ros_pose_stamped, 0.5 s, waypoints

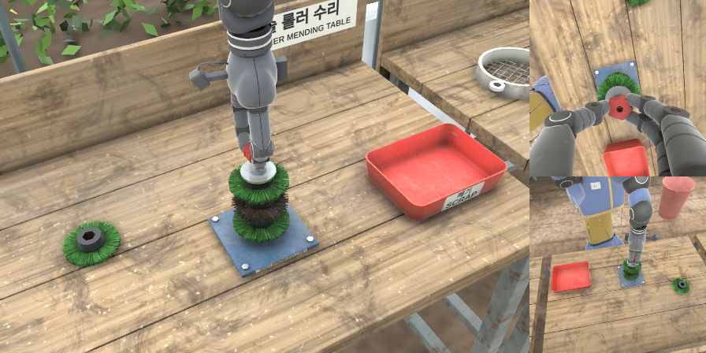R 764 -87 199, 1 0 -100, 85 -53 1, 21, tips 0 -22 176, 15 22 177, -15 22 177. Base. Camera 245 347 746, 56 -49 -67, -68 -73 -4
pose: {position: {x: 0.7640, y: -0.0868, z: 0.1992}, orientation: {x: 0.874, y: 0.485, z: 0.001, w: 0.003}}
gripper: {position: 0.0214}
thumb: {thumb_x: 0.0000, thumb_y: -0.0218, thumb_z: 0.1757}
index: {index_x: 0.0152, index_y: 0.0218, index_z: 0.1773}
middle: {middle_x: -0.0152, middle_y: 0.0223, middle_z: 0.1772}
base: {forward: 0.0000, left: 0.0000, turn_left: 0.000}

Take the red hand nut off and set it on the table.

pose: {position: {x: 0.7713, y: -0.1001, z: 0.2286}, orientation: {x: 0.899, y: 0.438, z: 0.001, w: 0.003}}
gripper: {position: 0.0064}
thumb: {thumb_x: 0.0000, thumb_y: -0.0127, thumb_z: 0.1726}
index: {index_x: 0.0152, index_y: 0.0120, index_z: 0.1743}
middle: {middle_x: -0.0152, middle_y: 0.0149, middle_z: 0.1752}
base: {forward: 0.0005, left: -0.0003, turn_left: 0.000}
